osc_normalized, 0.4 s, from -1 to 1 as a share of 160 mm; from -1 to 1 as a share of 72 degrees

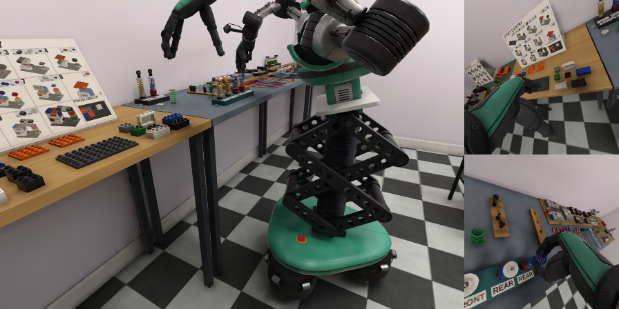R 418 -175 920, 0 -2 -100, 54 -84 2, 22, tips 16 29 124, 24 65 125, 7 65 125, -10 42 59, -21 40 53. L 362 431 1021, -1 -1 -100, -98 -19 1, 96, tips 15 12 123, 21 -106 124, 4 -106 125, -13 -107 122, -28 -104 102. Base. Camera 90 1010 1042, 28 -87 -41, -95 -30 -3

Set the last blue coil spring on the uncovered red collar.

[0.005, 0.000, -0.140, 0.000, 0.000, 0.000, 0.87, 0.000, 0.000, 0.000, 0.002, 0.006, 0.003, 0.000, 0.008, 0.005, 0.000, 0.000, 0.000, 0.000, 0.000, 0.000, 0.000, 0.000, 0.000, 0.000, 0.000, 0.000, -1.00, 0.000, 0.000, 0.000, 0.000, 0.000, 0.000, 0.000, 0.000, 0.000, 0.000, 0.000, 0.000, 0.000, 0.000, 0.000, 0.000, 0.000, 0.000]
